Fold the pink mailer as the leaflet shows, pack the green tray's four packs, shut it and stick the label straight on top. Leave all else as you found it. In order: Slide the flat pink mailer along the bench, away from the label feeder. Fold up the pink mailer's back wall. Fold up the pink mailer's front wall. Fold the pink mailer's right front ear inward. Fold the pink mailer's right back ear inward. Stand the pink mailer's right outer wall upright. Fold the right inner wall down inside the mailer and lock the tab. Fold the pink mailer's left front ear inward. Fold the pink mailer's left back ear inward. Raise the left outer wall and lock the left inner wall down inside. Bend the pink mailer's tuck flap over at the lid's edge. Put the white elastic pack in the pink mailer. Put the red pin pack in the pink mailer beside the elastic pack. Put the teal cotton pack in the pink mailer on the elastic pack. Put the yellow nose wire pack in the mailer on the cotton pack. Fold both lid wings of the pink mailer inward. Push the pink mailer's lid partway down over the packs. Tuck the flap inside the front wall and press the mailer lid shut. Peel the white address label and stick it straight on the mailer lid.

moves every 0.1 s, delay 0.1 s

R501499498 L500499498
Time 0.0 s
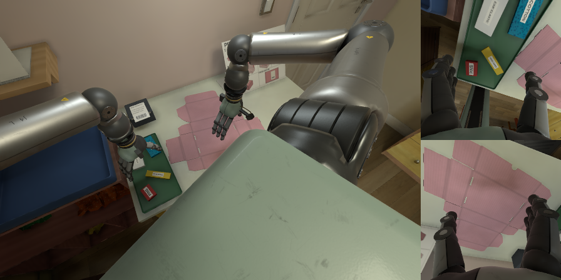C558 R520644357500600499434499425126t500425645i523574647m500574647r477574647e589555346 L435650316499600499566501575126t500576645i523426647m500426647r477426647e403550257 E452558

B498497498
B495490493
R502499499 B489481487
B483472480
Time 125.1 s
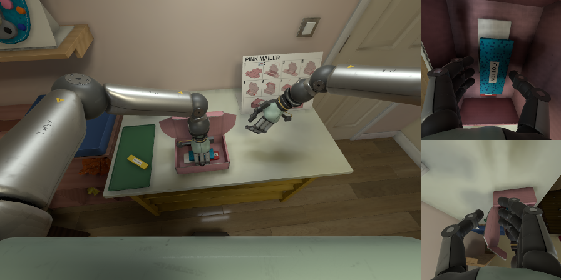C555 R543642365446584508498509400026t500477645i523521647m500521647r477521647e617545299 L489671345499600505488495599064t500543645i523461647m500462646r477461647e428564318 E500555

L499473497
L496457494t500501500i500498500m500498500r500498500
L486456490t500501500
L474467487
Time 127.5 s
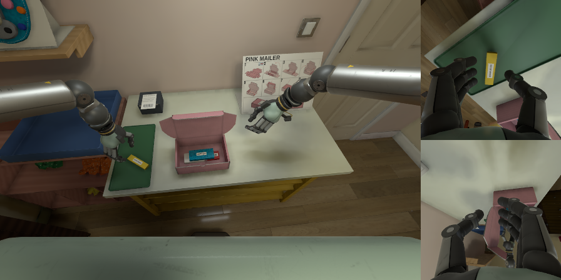C555 R543642366446584508498509400026t500477645i523521647m500521647r477521647e617545299 L407658341500600500548500588048t500534645i523467647m500468646r477468647e373550287 E500555

L501499499t500500501r500500501
L502499499r500499500
Lt500501500r500499500
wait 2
L512510493t500499500r500501500
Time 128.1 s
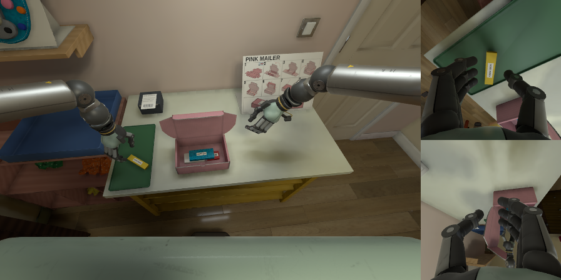C555 R543642366446584508498509400026t500477645i523521647m500521647r477521647e617545299 L407658341500600500548500588049t500534645i523467647m500468646r477467647e373550287 E500555

L523521487i500502500m500501500r500502500
L522526488t500497500
L514525493t500499500
L507525496m500501500
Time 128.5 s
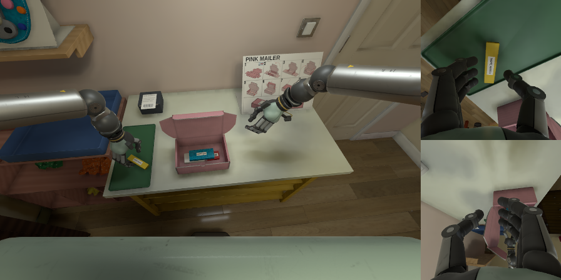C555 R543642366446584508498509400026t500477645i523521647m500521647r477521647e617545299 L415667338500600500548500588047t500533645i523469647m500468646r477469647e376555290 E500555

L501522497
L500512499
L500503499
hold
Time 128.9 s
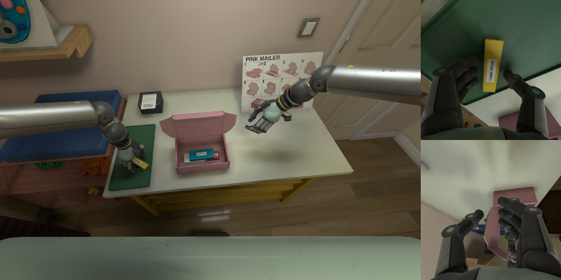C555 R543642365446584508498509400026t500477645i523521647m500521647r477521647e617545299 L416675337500600500548500588046t500533645i523469647m500469646r477469647e377558292 E500555

Lt500498500i500502500m500501500r500502500
Lt500494500i500505500m500505500r500506500
L500499499t500491500i500509500m500508500r500509500
Lt500489500i500511500m500511500
Lt500494500i500505500m500505500r500506500
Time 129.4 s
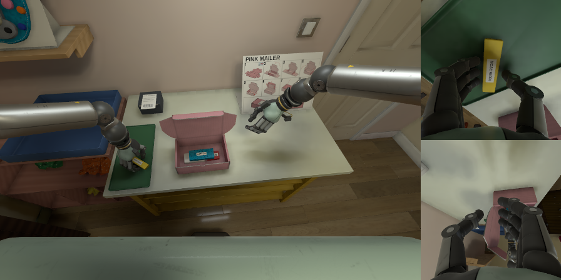C555 R543642366446584508498509400026t500477645i523521647m500521647r477521647e617545299 L416675337500600500548500588035t500527645i523475647m500474646r477475647e377558291 E500555

Lt500495500i500505500m500505500r500505500
Lt500497499i500501499m500501500r500502499
Lt500494498i500503499m500502499r500503499
Lt500491497i500504499m500503499r500504499
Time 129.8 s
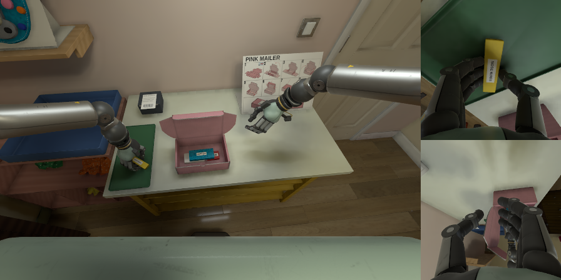C555 R543642366446584508498509400026t500477645i523521647m500521647r477521647e617545299 L416675337500600500548500588026t500523645i523480647m500479647r477479647e377558292 E500555

Lr500504499
Lt500491497i500505499m500504499r500505498
hold
hold
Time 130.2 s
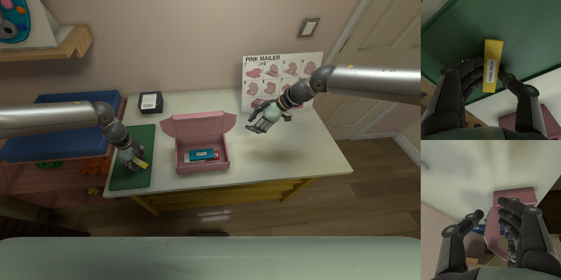C555 R543642366446584508498509400026t500477645i523521647m500521647r477521647e617545299 L416675337500600500548500588024t500521645i523480647m500479646r477479647e377558291 E500555

L500477499m500504499r500505499
L501455499
L504448498500498500500e494475493
L507451498500495500500e498476497
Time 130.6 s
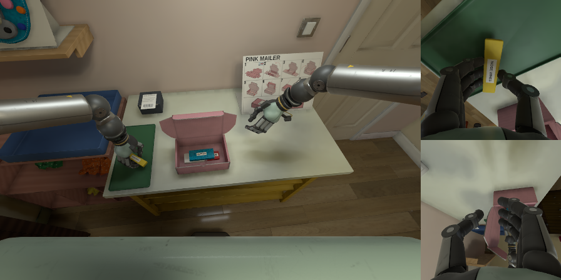C555 R543642365446584508498508400026t500477645i523521647m500521647r477521647e617545299 L416663337500600501547499588023t500521645i523480647m500480646r477479647e374551288 E500555

L516463498500489500500e503485503
L524478497501484500500e506494507
L531490496501480500500e511500513
L537496497501477499500e516502518
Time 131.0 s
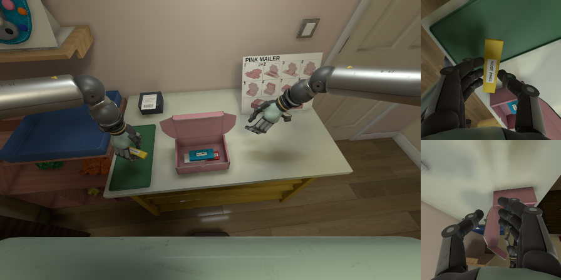C555 R543642366446584508498509400026t500477645i523521647m500521647r477521647e617545299 L424649336500600502530498595023t500521645i523480647m500480646r477479647e376547290 E500555

L546499497502474499500e524502525
L553501497502475500500
L555501500501481500500
L554502503501489499500
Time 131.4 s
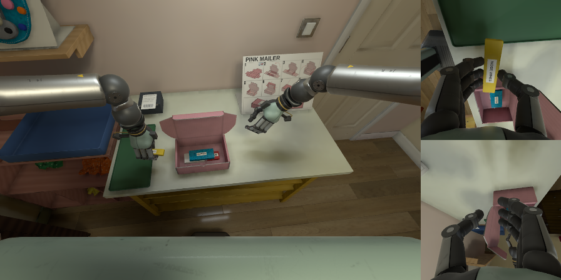C555 R543642366446584508498509400026t500477645i523521647m500521647r477521647e617545299 L445650336499600505494495600023t500521645i523480647m500480646r477479647e389549303 E500555

L551503505501495499500
L550503505
L550502505
L550503505e547504520
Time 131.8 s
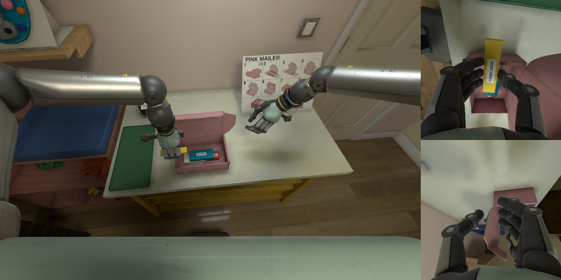C555 R543642365446584508498509400026t500477645i523521647m500521647r477521647e617545299 L468651339499600505487495599023t500521645i523480647m500480646r477479647e407552313 E500555

L548506506500500500500e548504516
L544510508
L529524509
L511535510t500494498i500504499m500503499r500504499
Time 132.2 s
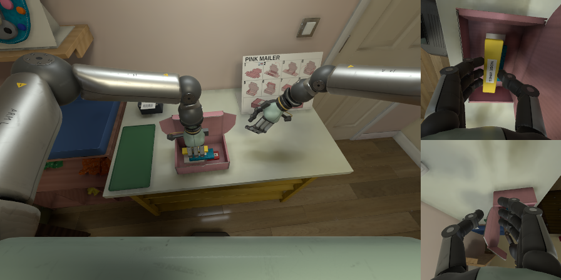C555 R543642365446584508498509400026t500477645i523521647m500521647r477521647e616545299 L488655343499600505487495599023t500521645i523480647m500480646r477480647e425556319 E500555

L500532506t500498500i500501500m500501500r500501500
L498519502t500501500i500499500m500499500r500499500
L498509499
L499502499t500501500i500499500m500499500r500499500
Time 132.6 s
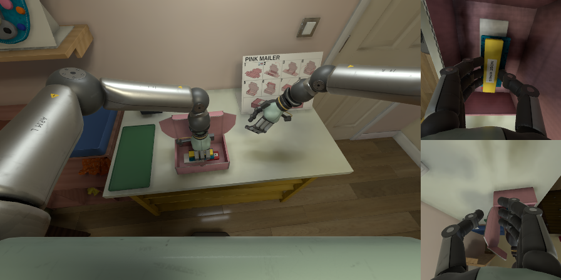C555 R543642365446584508498509400026t500477645i523521647m500521647r477521647e617545299 L489667345499600505487495599026t500522645i523479647m500479646r477478647e428562319 E500555

Li500499500m500499500r500499500
Lt500503500i500497500m500497500r500497500
L499499499t500507500i500494500m500494500r500495500
Lt500506500m500495500
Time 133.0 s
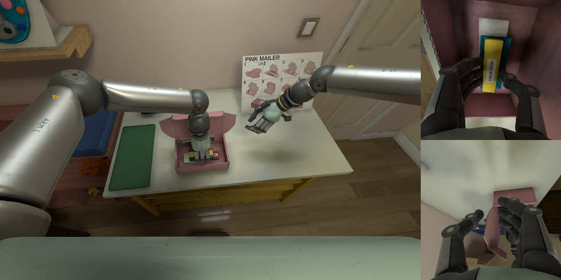C555 R543642365446583508498509400026t500477645i523521647m500521647r477521647e617545299 L489667345499600505487495599030t500524645i523477647m500477646r477476647e428562319 E500555

Lm500497500
L498499499
hold
hold
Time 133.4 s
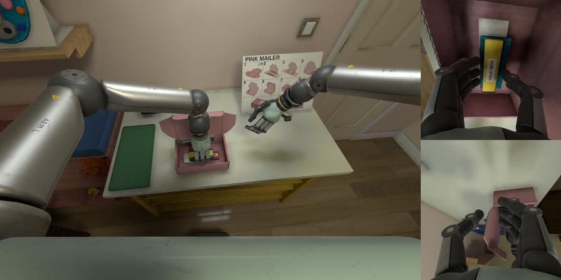C555 R543642365446584508498509400026t500477645i523521647m500521647r477521647e617545299 L489667345499600505487495599038t500529645i523473647m500473647r477473647e428562319 E500555

hold
L499478495t500501500m500499500r500499500
L497458491500500499500
L483459489501499497500
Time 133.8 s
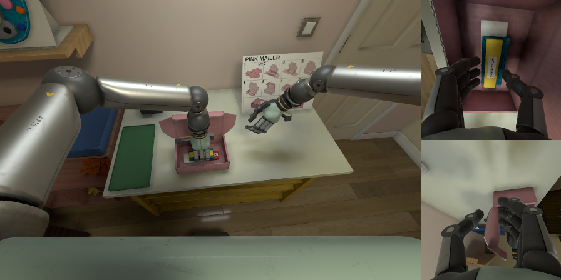C555 R543642365446583508498508400026t500477645i523521647m500521647r477521647e617545299 L488658343500600505487495599040t500529645i523473647m500472647r477472647e425557318 E500555

L466471488502499494500t500499500m500501500r500501500e450483488
L454483490502499492500t500499500m500501500e438489479
L448489493502499491500i500501500m500502500
L447491493502499490500t500499500m500501500
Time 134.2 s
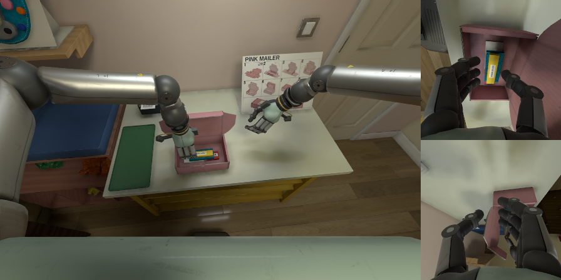C555 R543642366446584508498509400026t500477645i523521647m500521647r477521647e617545299 L471650340511599509485493599038t500529645i523473647m500473647r477473647e399552309 E500555

R499499499 L449491494503498490500t500498500i500502500m500501500r500502500
R495499502 L449491499503498489500t500497499i500502499m500501500r500502499
R491499505501500500500 L452491506504499488500t500494498i500503499m500503499r500504499
R489499507 L458491521504498485500t500497500i500503500m500503500r500503500
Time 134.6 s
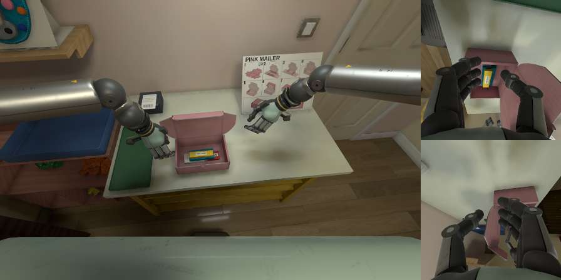C555 R541642367446583509498509400026t500477645i523521647m500521647r477521647e615545301 L450646340527595514481491598034t500526644i523475646m500474646r477475646e373554288 E500555

R489498508501499500500 L468491535504498484500t500499500i500501500m500501500r500501500
R489499508501499500500 L473491543505498484500t500496500i500502500m500502500r500502500e490504486
R490500507501500500500 L479492541505498485500t500499500i500502500m500502500r500502500e496503495
R495499504501500500500 L488494525503498491500i500501500m500501500r500501500
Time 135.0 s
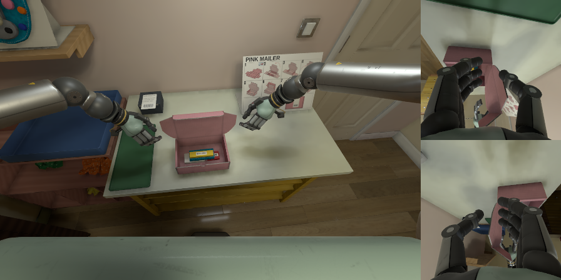C555 R536641371446583509499510401026t500477645i523521647m500521647r477521647e612545304 L438642357548585521476490596029t500523644i523477646m500477646r477478646e368554279 E500555

L497496507502499497500t500496500i500502500m500502500r500502500
L501497499t500500501r500501500
L501499497500500500500t500498500m500501500r500501500
Lt500501500
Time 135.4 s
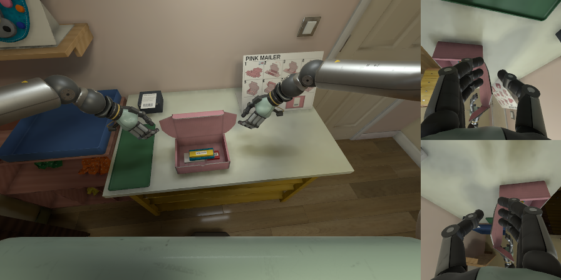C555 R536640371446583509499511401026t500477645i523521647m500521647r477521647e611545304 L437640359551583523475489596026t500522645i523479646m500478646r477479646e367554279 E500555

Lt500501500
R500500499
hold
L502499499
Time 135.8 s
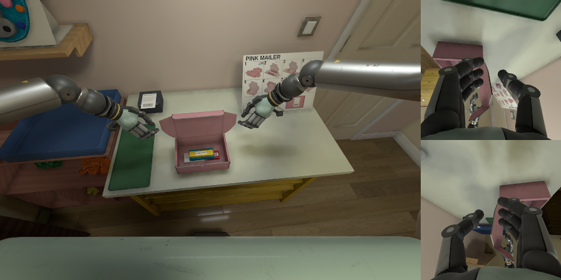C555 R536640371446583509499511401026t500477645i523521647m500521647r477521647e612545304 L437640359551583523475489596027t500523645i523479646m500478646r477479646e367554279 E500555

L503499499
hold
hold
hold
R488501498i500499500 L513501500t500499500i500501500m500501500r500501500
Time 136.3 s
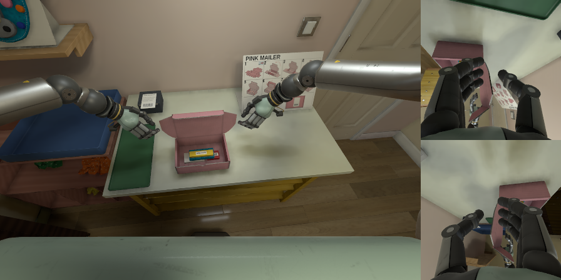C555 R536640371446583509499511401026t500477645i523521647m500521647r477521647e612545304 L438640359551583523475489596027t500523645i523479646m500478646r477479646e367554279 E500555

R475503496501499500500t500502500i500498500m500498500r500498500 L525503501500501500500t500498500
R472504496m500499500 L528504502t500492497i500504499m500504499r500504499
R475503497500499501500t500507498i500496499m500496499r500496499 L526503502t500498500i500502500m500502500r500502500
R483503496t500502500i500497500m500497500r500497500 L519502501t500497501i500504501m500504501r500504501
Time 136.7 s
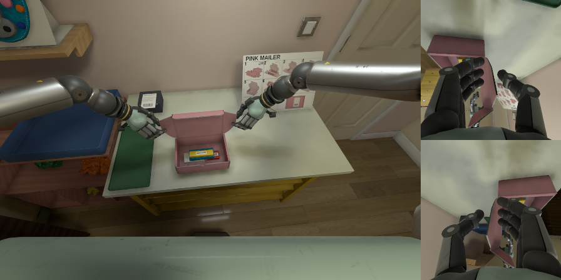C555 R526642370445583509500511401024t500479645i523519647m500520647r477520647e607547307 L447642360551583522476489596021t500519644i523481646m500480646r477481646e372556285 E500555

R489502496t500504500i500495500m500495500r500495500 L511502500501500500500t500498502i500503501m500503501r500503501
Rt500503501i500496500m500496500r500496500 L505501498t500497501i500504500m500504500r500504500
Rt500504501i500495500m500495500r500495500 L502499498t500495500i500505500m500505500r500505500
R501499499500501500500t500504500i500496500m500495500r500495500 L500499499500499500500t500495500i500505500m500505500r500505500
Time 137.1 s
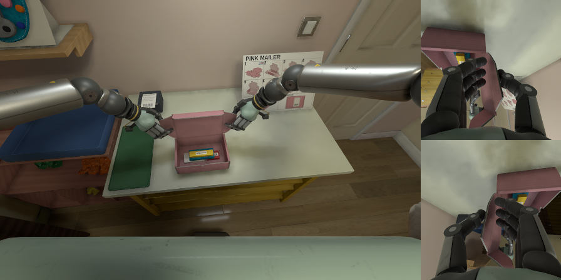C555 R522643369445583509501511401015t500483645i523514647m500515646r477515646e606548308 L452643360551583523476489596015t500517645i523485647m500484647r477485647e373557286 E500555

Rt500505500i500495500m500495500r500495500 L500499499t500495500i500505500m500505500r500505500
Rt500505500i500495500m500495500r500495500 Lt500495500i500506500m500505500r500506500
R500499498500502499500t500505500i500495500m500495500r500495500 L501499498500498500500t500495500i500505500m500505500r500506500
R500498495498508499500t500505500i500495500m500495500r500495500 L502499495497492500500t500494500i500506500m500505500r500506500
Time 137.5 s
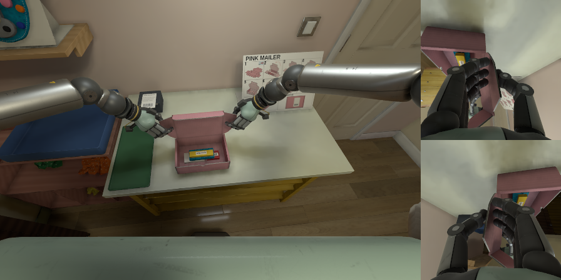C555 R522643369445583509500511401005t500487645i523510647m500510647r477510647e606548308 L452643360551583523475489596005t500512645i523490647m500489647r477490647e373557286 E500555

R499498493495514500500t500501500i500498500m500497500r500499500 L502499493494487499500t500499500m500505500r500501500
R499499492493516500500t500509496i500496498m500497498r500496498 L503498493493484499500t500491496i500504498m500503498r500505498
R499498493492516500500t500516491i500493496m500494496r500491495 L504499493493483499500t500483491i500506496m500506496r500509495
R498498493493516500500t500521488i500491495m500491495r500488494e500499500 L504499494493484498500t500478487i500509494m500508495r500513493
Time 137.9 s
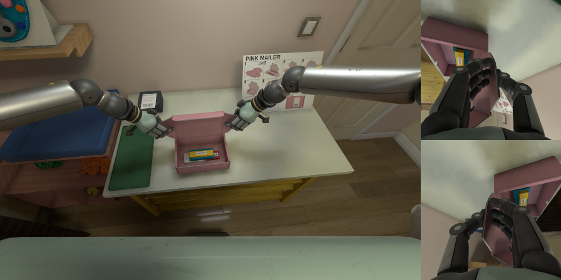C555 R522643367448585513480503402000t500489645i523505646m500507646r477509647e608549307 L452643358546585526456497590000t500511646i523495647m500493647r477492648e372558285 E500555

R498499493493517500500 L505498494493484498500t500479488i500508496e503498504
R497498493493517501500t500519490i500493497r500487495 L505498494494483498500t500480489i500509496m500509496r500514494
R497498493494517502500 L506498494495483497500
R496500492494517502500r500487494 L506499494495483496500
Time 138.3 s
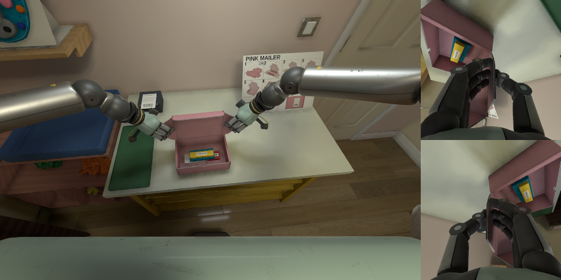C555 R521643364452586517456493411000t500491644i523504645m500507646r477509647e609549306 L454643356542586529435507575000t500509644i523495645m500493646r477492647e372558285 E500555

R495499493494517503500 L506498494495483496500
R495498494495516504500 L507498495495484495500
R495499493495516504500 L507499496496483495500
R495499493496517505500 L508499496497483495500
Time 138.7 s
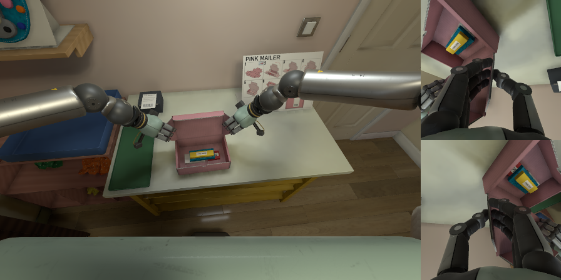C555 R520642362453586522435484426000t500491644i523505645m500507646r477508647e611551305 L456643354540586533419517556000t500509644i523495646m500493646r477492647e372560285 E500555

R494499494497517505500 L508499495498483494500
R493499494498517505500 L508499495499483494500
R493500494498517505500 L508499496500483494500
R494500494499517505500 L508499497501483495500e502503503
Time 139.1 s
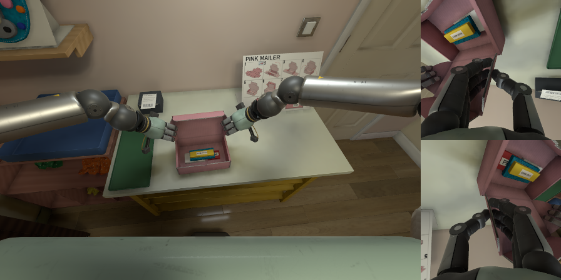C555 R517642360455584530420476446000t500491644i523505646m500507646r477508647e612555304 L458643353537584540409525532000t500508644i523495646m500493646r477492647e371562284 E500555

R494500494500517505500i500491496 L508500497501482496500
R493500495502518505500e499508501 L508500497502482496500i500509496r500515493
R493501495503517505500e496507502 L509500496504483496500
R494503493506514504500 L508502494507486497500
